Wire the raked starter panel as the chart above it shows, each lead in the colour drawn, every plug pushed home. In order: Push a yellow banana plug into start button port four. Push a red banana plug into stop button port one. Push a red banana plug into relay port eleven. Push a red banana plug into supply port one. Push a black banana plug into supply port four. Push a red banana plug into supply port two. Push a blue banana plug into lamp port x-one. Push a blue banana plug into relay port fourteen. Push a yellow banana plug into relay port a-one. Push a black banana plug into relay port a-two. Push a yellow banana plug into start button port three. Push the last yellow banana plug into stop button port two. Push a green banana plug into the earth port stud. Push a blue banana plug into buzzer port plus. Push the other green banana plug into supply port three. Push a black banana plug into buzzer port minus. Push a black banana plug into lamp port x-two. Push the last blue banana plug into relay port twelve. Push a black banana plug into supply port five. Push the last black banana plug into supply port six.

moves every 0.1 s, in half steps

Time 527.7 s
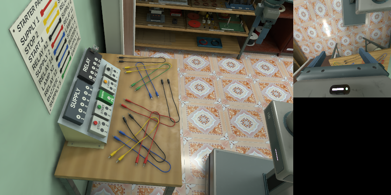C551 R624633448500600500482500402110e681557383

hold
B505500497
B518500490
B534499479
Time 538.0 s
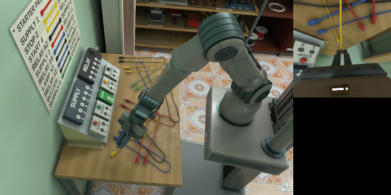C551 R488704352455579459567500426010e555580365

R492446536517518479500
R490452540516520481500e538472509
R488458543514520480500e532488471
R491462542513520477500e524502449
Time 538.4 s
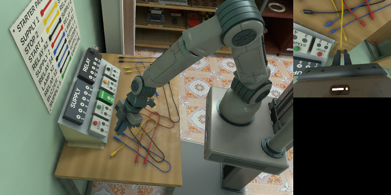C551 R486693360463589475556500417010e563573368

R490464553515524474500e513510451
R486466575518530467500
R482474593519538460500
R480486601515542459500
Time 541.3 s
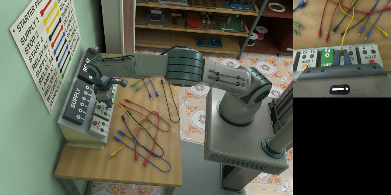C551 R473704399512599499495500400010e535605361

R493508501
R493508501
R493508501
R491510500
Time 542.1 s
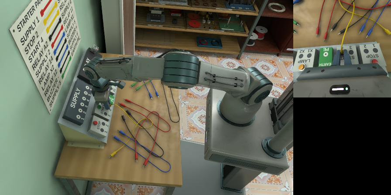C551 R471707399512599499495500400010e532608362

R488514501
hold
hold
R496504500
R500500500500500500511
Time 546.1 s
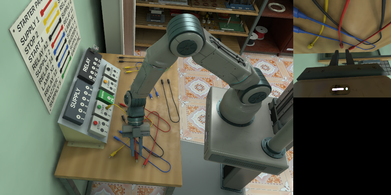C551 R506717347508570429599500511021e536595383

R498512504502496501500
R499512502
R499512502
R500512500
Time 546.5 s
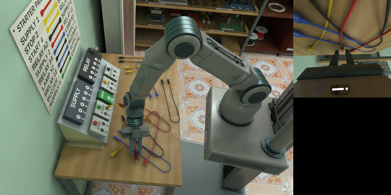C551 R505720347509571430599500513021e534597383

R500510500
R500510500
R500512500
R500512500
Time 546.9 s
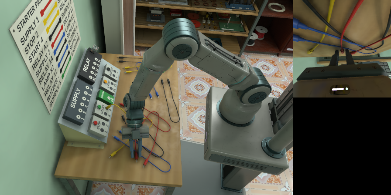C551 R505722347509571430599500512021e533598383

R500498500
R500498500
hold
hold
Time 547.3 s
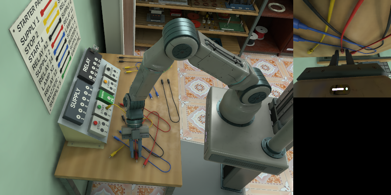C551 R505721347509571430599500512021e533598384

hold
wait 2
R500498500
R500496500500500500494
hold
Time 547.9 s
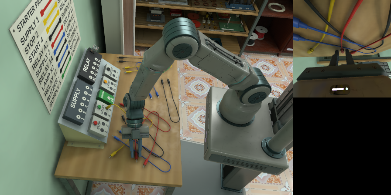C551 R505721347509571430599500512021e533598384

hold
hold
R498500499
R494500499
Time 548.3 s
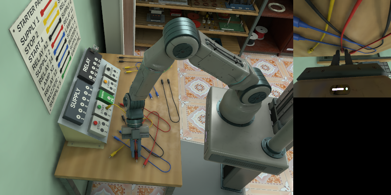C551 R505721347509571430599500512015e533598384

R489500499
R487500498
R487500498
R494504499
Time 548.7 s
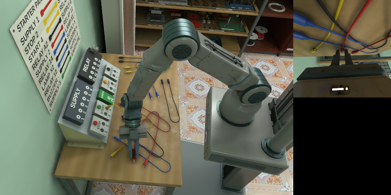C551 R503721347509571430599500512015e533598383

R497508501
R500510500
R500510500
R500500500
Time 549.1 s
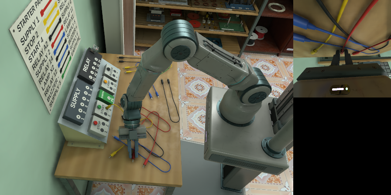C551 R502722347509571430599500512015e532600384

hold
hold
hold
hold
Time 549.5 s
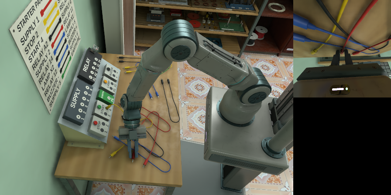C551 R502722347509571430599500512015e532599384

hold
R498500504
R498500508
hold
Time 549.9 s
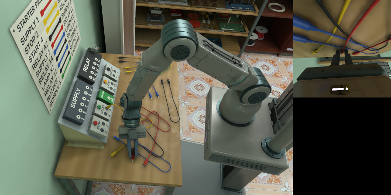C551 R502722348509571430599500512015e532599384

hold
R500500500500500500485
hold
hold
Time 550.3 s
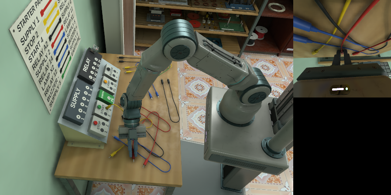C551 R502722348509571430599500512010e532599384

hold
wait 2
R496472505
R489444508502504501500
R480422515513518502500
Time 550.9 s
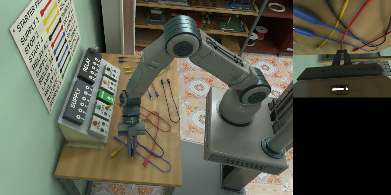C551 R501716349508571430599500511010e535595384

R473412518522532500500
R473414520529544499500
R472426522535550497500e589430454
R471438524535552492500
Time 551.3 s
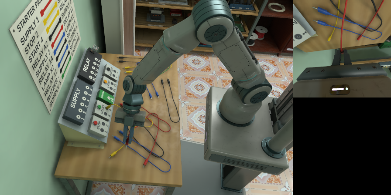C551 R495699353490584447598500481010e553578378

R468446525534554490500
R467456528531556486500
R468466529527556484500
R467478528527556482500e509518429
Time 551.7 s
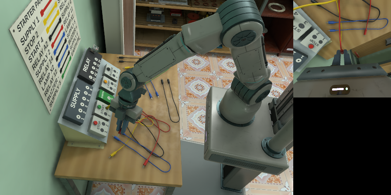C551 R489689359483595474583500444010e563574367

R468488529523558480500e494534424
R469496527519558478500
R472498526517558479500
R473500525512560479500
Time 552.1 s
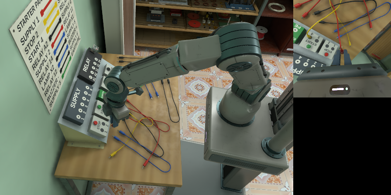C551 R482687365492600495552500415010e560582353

R474502521508562479500
R477502520504562482500e456552477
R478508518502558486500
R477526511501546489500
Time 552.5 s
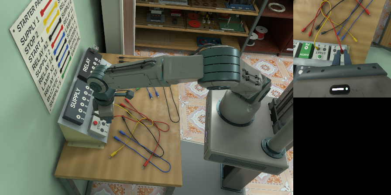C551 R477688369505600501509500400010e551593348

R475546506501530494500
R480550504501514498500
R486538502
R493520501
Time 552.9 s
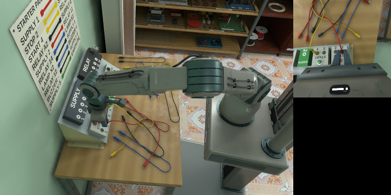C551 R472697370508600500495501400010e544601348

hold
hold
hold
hold
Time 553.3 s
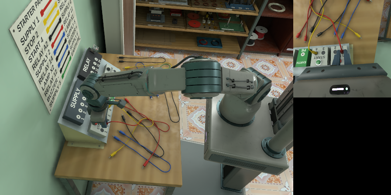C551 R472698370508600500495500400010e544601348

R502504501
R504508500
R504510500
R504510500
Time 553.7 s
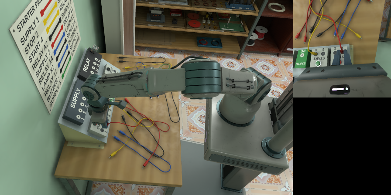C551 R473700370508600500496501400010e544602347

R504510500
R504510500
R503510499
R498510499
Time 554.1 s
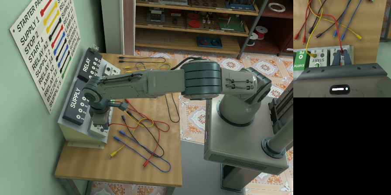C551 R473702370508600500496500400010e543602347

R495510502
R493510501
R493510501e493514497
R493508501
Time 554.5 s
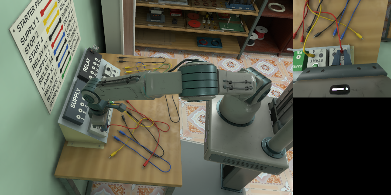C551 R472704370508600500495500400010e542604347

R493508501
R493508501
R493510501
R490512502
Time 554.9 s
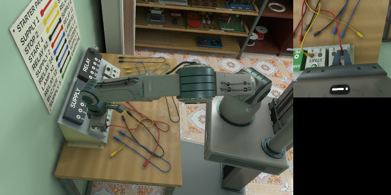C551 R471706370508600500496500400010e541606347

R490512502
R500500500500500500500
hold
hold
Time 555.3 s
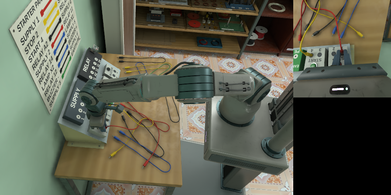C551 R470706370508600500496500400010e540607347

hold
hold
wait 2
R497502501
R495506502
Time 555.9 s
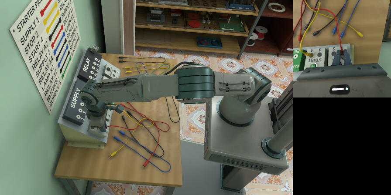C551 R470706370508600500496500400010e540607348

R492510503
R490514502
R486518502
R486518502501502503500
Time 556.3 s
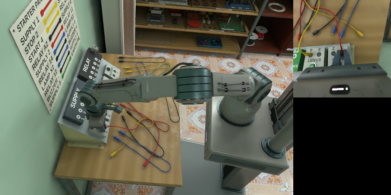C551 R470707370509600500496500400010e539608348

R486518502
R486520502500500504500
hold
hold
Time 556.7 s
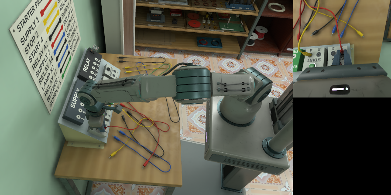C551 R470707370510600499496500400010e538609348

R495508502501500503500
R499500502499500502511
R501498503
hold
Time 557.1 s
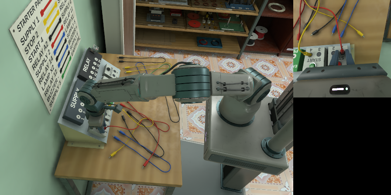C551 R469707371509600499495499400021e539608349

hold
R501496498
R503472499
R506444501
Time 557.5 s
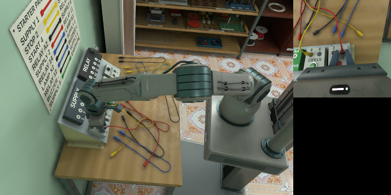C551 R470705370509600499496499400021e540606349

R508416502e527460500
R511398501501502498500
R514392507502504501500
R518402522501508507500
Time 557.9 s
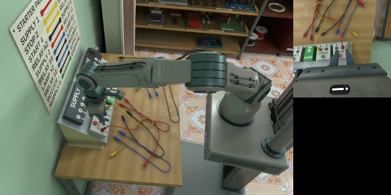C551 R472684371508600500494500400021e547596350

R525436554503518521500e557438510
R530472585505528536479e565438507
R534498600508530544500
R533512602511526547500
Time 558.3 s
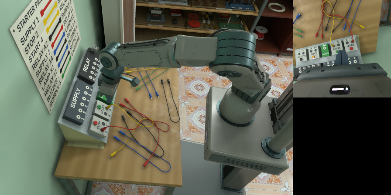C551 R478676387485599503477500403000e560582352

R529534596514524549500
R526552585516522545500
R517544557514514531500e504480542
R510528529510508516500e497492525
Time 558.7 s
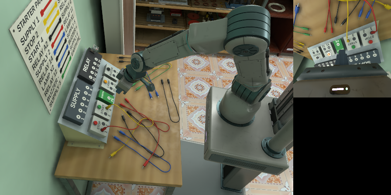C551 R483684404457589516463499407000e566574362

R503522512505504509500e493494528
R501522512503504508500e492490545
R507526517505504504500e491488560
R512528517505504503500e489486583
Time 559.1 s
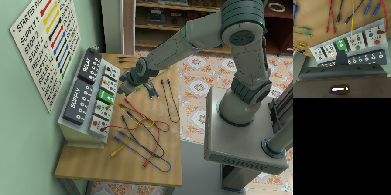C551 R484689407452585521460500408000e564572371

R506518512505504509500e493484599
R501512512504502511500e495492584
R498512508504502511500e490502562
R501538516507506514500e465520559
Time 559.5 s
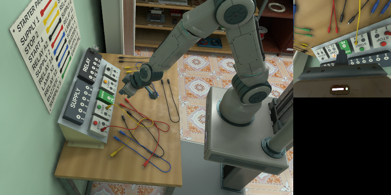C551 R485693410447581525458501409000e562571388

R506572529513508524500e427548560
R505588527511508528500
R502582514509506522521
R503566508507504514500
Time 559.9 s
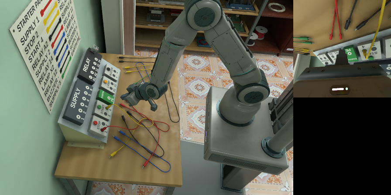C551 R485709415437569535452500412000e545583398

R504550506504502506500
R501530503
hold
hold
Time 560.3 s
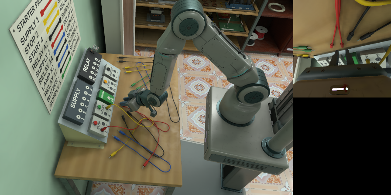C551 R486716415435567536451500413021e539590399

hold
hold
R502504501
R502508501
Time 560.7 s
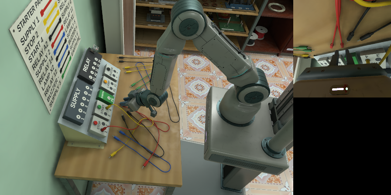C551 R486717415435567536451500413021e539590399

R501510498500502500500
R501510498
R501512498
R500512500
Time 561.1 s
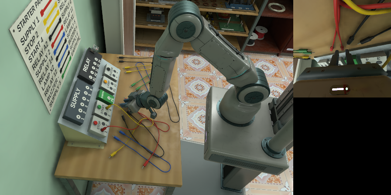C551 R486719415435567537450500413021e537593399

R500510500
R500510500
R500512500
R500512500
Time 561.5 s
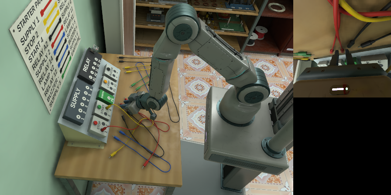C551 R486722415435567537450500413021e535595399

R500512500
R500512500
R500500500
hold
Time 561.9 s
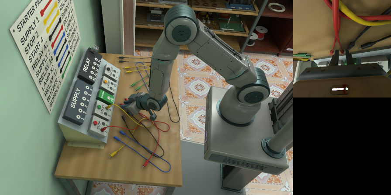C551 R486722415435567537450500413021e534596399

hold
hold
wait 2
R502500501500500500479
hold
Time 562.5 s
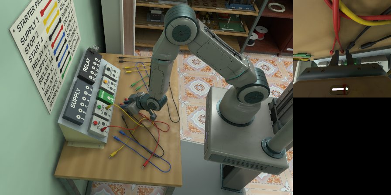C551 R486722415435567537450500413021e534596399

hold
hold
hold
hold
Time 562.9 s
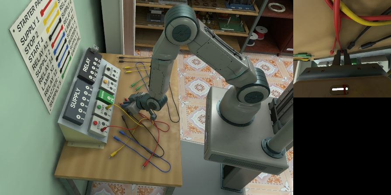C551 R486722415435567537450500413010e534596399

hold
hold
R503474499
R509444500
R518418500
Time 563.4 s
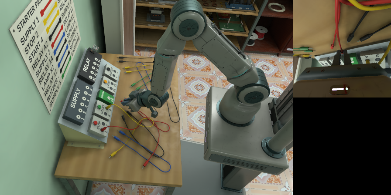C551 R488715415435567537451500413010e539590398

R522404500501500498500
R519398502497498492500
R513402506493496488500
R499422511491494482500
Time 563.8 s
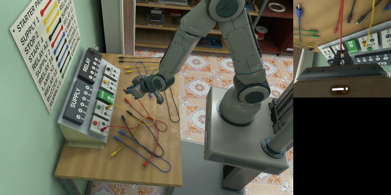C551 R491694416439572533453500412010e559572396

R489444515490492480500
R483454516489492477500
R486464515490492480500
R487474509492494485500
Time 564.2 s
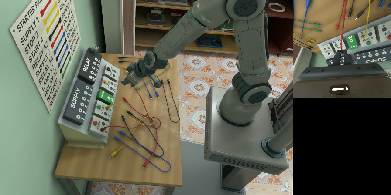C551 R488684419449583524458500409010e570566389

R483480507495494491500
R483478507496494494500e485516433
R489480515495496491500e483518443
R488480512496496489500e486516464
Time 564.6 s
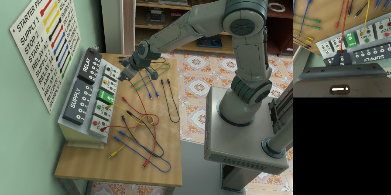C551 R485680421454587519462500408010e567569375

R489484513496498489500e486512482
R491484514496496489500
R487484514496494489500
R467478531492490479500
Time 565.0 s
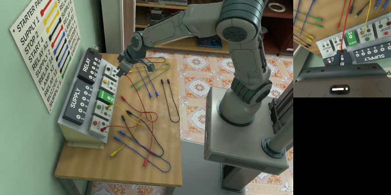C551 R483677423460590515465500406010e564572372

R445472549488484465500
R434478564488480456500
R432492567489476457500
R433500566491476463500
